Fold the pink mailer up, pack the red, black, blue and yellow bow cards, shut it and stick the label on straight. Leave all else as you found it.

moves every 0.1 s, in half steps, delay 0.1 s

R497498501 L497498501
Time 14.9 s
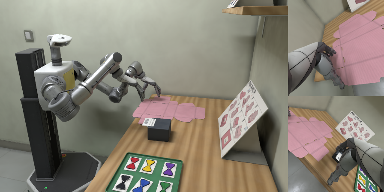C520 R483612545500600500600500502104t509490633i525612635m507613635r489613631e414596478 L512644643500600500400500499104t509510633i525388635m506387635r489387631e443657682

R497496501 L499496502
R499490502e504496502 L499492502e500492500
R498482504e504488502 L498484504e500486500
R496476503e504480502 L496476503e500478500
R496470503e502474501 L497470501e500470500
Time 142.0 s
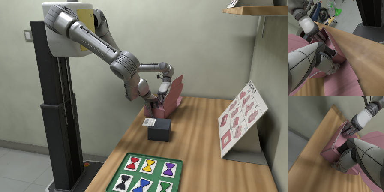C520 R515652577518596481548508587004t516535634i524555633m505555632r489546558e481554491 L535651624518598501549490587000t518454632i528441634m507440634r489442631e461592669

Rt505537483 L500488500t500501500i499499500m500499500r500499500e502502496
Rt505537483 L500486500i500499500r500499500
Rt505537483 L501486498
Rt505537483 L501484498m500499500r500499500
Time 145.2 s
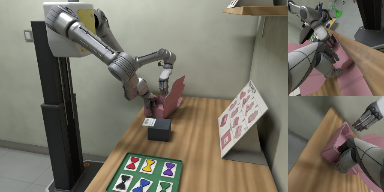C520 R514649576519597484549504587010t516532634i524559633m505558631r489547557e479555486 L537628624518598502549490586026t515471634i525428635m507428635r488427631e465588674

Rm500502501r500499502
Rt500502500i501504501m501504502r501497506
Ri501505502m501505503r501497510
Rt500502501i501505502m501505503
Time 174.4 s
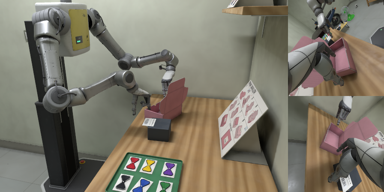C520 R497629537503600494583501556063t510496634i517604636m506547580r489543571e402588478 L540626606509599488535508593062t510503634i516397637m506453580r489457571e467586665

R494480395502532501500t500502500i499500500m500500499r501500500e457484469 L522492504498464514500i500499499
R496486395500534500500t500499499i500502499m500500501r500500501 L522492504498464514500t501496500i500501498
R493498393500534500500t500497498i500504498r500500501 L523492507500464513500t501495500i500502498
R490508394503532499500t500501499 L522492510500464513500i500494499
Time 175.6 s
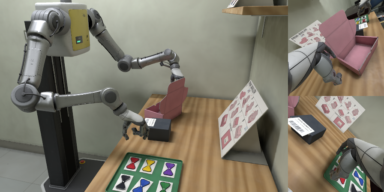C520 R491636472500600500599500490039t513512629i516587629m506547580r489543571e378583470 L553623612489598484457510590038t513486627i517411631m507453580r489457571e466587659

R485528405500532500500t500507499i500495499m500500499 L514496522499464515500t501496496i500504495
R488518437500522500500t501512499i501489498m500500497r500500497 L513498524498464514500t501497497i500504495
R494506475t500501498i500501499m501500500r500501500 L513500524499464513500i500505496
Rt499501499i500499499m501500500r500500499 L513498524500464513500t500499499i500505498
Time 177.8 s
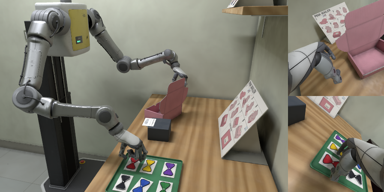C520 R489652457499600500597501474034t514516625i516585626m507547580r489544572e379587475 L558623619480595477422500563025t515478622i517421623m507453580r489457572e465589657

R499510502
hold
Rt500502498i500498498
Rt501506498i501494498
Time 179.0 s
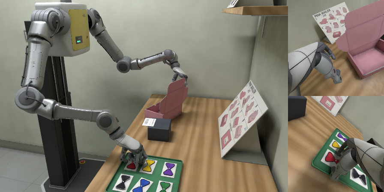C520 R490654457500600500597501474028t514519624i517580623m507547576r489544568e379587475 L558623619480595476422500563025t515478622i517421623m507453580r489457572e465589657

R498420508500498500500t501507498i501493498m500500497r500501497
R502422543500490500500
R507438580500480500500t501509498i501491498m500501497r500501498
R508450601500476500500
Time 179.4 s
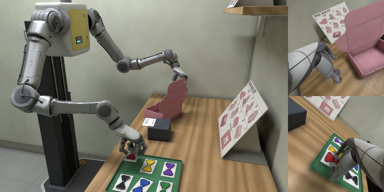C520 R490641463500600500598500478028t514519623i517580624m507547573r489545565e377584472 L558623618480595476422500563025t515478622i517421623m507453580r489457572e465589657

R511452604500474500500t501511498i501489497m500501498r500501498
R510454606502474501500t501512498m500500498r500501498
R510454606502474501500t501512497i502488496m500500498r500501498
R510456606502474501500t501513497i502487496m500500498r500501498
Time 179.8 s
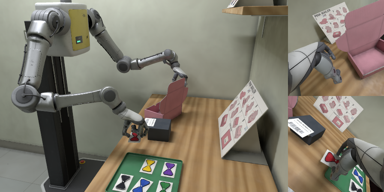C520 R492632483500600500600500496029t514519623i517580624m507548570r489546562e380585472 L558623619480595476422499563025t515478622i517421623m507453580r489457572e465589657

R512458607500474500500t501513497
R512462607500474500500t501513497
R512464607502476501500t501513497m500500499r500500499
R514468608502476501500
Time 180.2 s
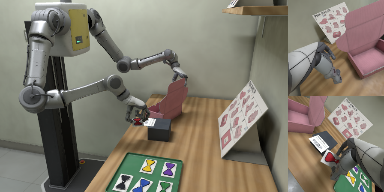C520 R494624505500600499599500514029t514519623i517580624m507548568r489547561e388586474 L558623619480595476422500563025t515478622i517421623m507453580r489457572e465589657

R513470610502474501500
R514476611502474501500
R517482610502474501500
R522490609501476498500
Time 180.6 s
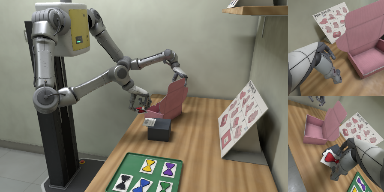C520 R497618527500600500595501531029t514519623i517580624m507548568r489547560e400589480 L558623619480595476422500563025t515478622i517421623m507453580r489457572e465589657

R526496609501476498500
R532506606502476501500
R540514603502474501500
R548524595501474498500
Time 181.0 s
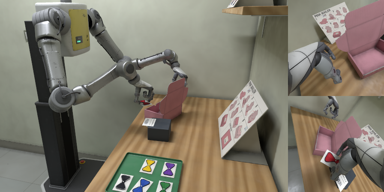C520 R504619549499600500588501547029t514519623i517580624m507548568r489547560e415591489 L558623619480595476422500563025t515478622i517421623m507453580r489457572e465589657

R554528592501476498500
R559530585503476499500
R565530583503476499500
R569528579501476498500
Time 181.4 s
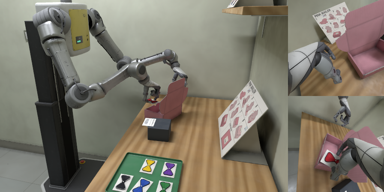C520 R515625568499600500578501562029t514519623i517580624m507548568r489547560e430589500 L558623619480595476422500563025t515478622i517421623m507453580r489457572e464589657

R572524578501476498500
R574520577501476498500
R573516571503476499500
R545508545
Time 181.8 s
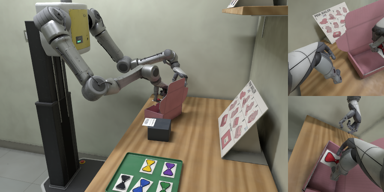C520 R530630584499600499566501575029t514519623i517580624m507548568r489547560e448582513 L558623619480595476422500563025t515478622i517421623m507453580r489457572e464589657

R517500515
R499498497501500498500
hold
R497498496501500498500
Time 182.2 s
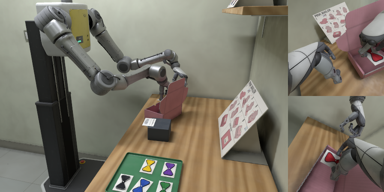C520 R534631588499600500563501578029t514519623i517580624m507548568r489547560e450580515 L558623619480595476422500563025t515478622i517421623m507453580r489457572e464589657

R499506497
R502536496
R503570493
R502590492
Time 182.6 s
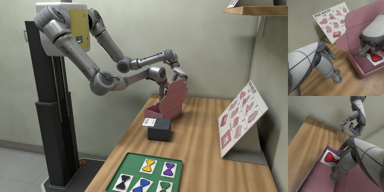C520 R535636588500600500563500578029t514519623i517580624m507548568r489547560e449581517 L558623619480595476422500563025t515478622i517421623m507453580r489457572e464589657

R499590493
R496568498
R496542498
R497520501
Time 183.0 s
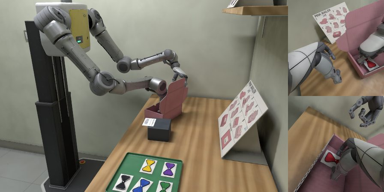C520 R535652587500600500563500578029t514519623i517580624m507548568r489547560e448583522 L558623619480595476422500563025t515478622i517421623m507453580r489457572e464589657

R496510498t501510498i501491497
Rt500503499i500497499
Rt500499500i500501500
R499498497t500499501
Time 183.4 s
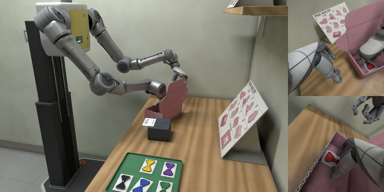C520 R535655587500600500563500578029t514519623i517580624m507548568r489547560e448583522 L558623619480595476422500563025t515478622i517421623m507453580r489457572e464589657

Rt500499502i500501500
Rt500498502i500504501m500499504r500499504
Rt500499500m500499506r500497507
Rt500500499i500502501m500500506r500497507
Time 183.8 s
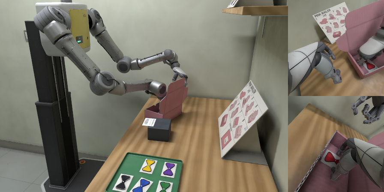C520 R535655587500600500563500578032t514518625i517583624m507547570r489546562e448583522 L558623619480595476422500563025t515478622i517421623m507453580r489457572e464589657

Rm500500506r500499505
Rm500500505r500500504
Rm500500504
Rm500500503r500500502
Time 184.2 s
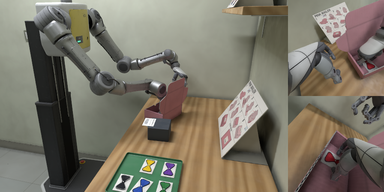C520 R535655587500600500563500578032t514518624i517584625m507547578r489544570e448583522 L558623619480595476422500563025t515478622i517421623m507453580r489457572e464589657

hold
R496498498
R495498496
hold
hold
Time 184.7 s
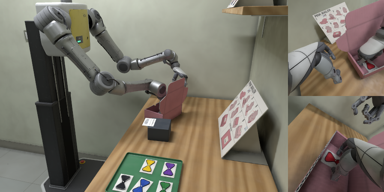C520 R535655587500600500563500578032t514518624i517584625m507547580r489544571e448583522 L558623619480595476422500563025t515478622i517421623m507453580r489457572e464589657

hold
R496486498
R496468498
R496432498
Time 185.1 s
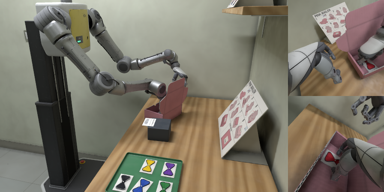C520 R535652586500600500563500578032t514518624i517584625m507547580r489544571e448583521 L558623619480595476422500563025t515478622i517421623m507453580r489457572e464589657

R493402497
R478396481500502500500
R460410459500506500500
R442442435499512502500
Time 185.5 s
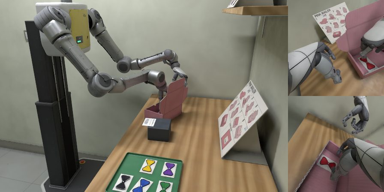C520 R531633583501600500565500576032t514518624i517584625m507547580r489544571e445583511 L558623619480595476422500563025t515478622i517421623m507453580r489457572e464589657

R431468417501518503500t500499500 L496496498
R426486408501522503500
R426492403500524500500
R429492403499522502500
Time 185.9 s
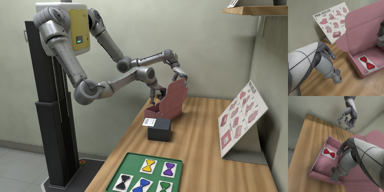C520 R518629565501600500575499566032t514517624i517584625m507547580r489544571e429588496 L558623619480595476422500563025t515478622i517421623m507453580r489457572e464589657

R432490400499522502500
R437488400499522502500
R442486398499524502500
R448484394499524502500
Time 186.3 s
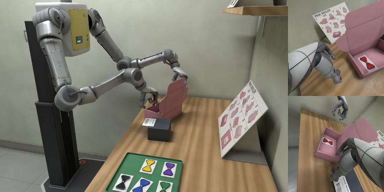C520 R505626545500600500584499554033t514517624i517584625m507547580r489544571e411589484 L558623619480595476422500563025t515478622i517421623m507453580r489457572e465589657

R452486389499522502500
R460486388500522500500
R467488387500522500500
R473492388499524502500
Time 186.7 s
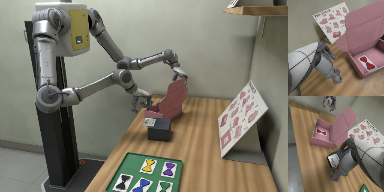C520 R497624522500600501592499539033t514517624i517584625m507547580r489544571e396585473 L558623619480595476422500563025t515478622i517421623m507453580r489457572e465589657

R476498387499522502500t500500501i500501501
R478502386497522501500
R481506385498522499500
R481510385498524499500
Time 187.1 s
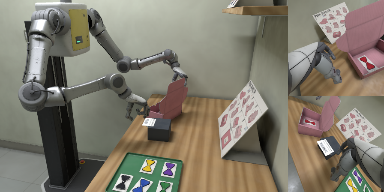C520 R493624499500600500597500524033t514517625i517585626m507547580r489544571e385579465 L558623619480595476422500563025t515478622i517421623m507453580r489457572e465589657

R480514387500524500500
R480516387500522500500
R481520390498522499500t500499500
R481522390498522499500
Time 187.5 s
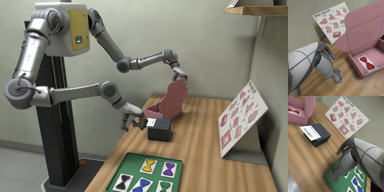C520 R490627475500600501600500508033t514517625i517585626m507547580r489544571e377574461 L558623619480595476422500563025t515478622i517421623m507453580r489457572e465589657

R478524391497524501500
R477524390497524501500
R476526391498522499500
R478526391498522499500
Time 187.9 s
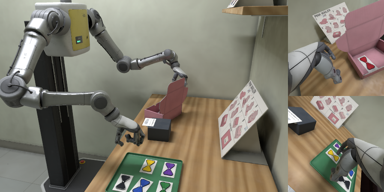C520 R486633452500600501600500492034t514516625i517585626m507547580r489544571e373571459 L558623619480595476422500563025t515478622i517421623m507453580r489457572e465589657

R476528391498524499500
R476528391498524499500
R476526400498522499500
R486516436
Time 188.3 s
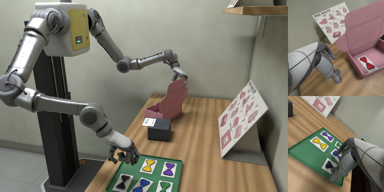C520 R481639430500600501597500476034t514516625i517585626m507547580r489544571e373570458 L558623619480595476422500563025t515478622i517421623m507453580r489457572e465589657

hold
R499496502
hold
R498496504499502502500
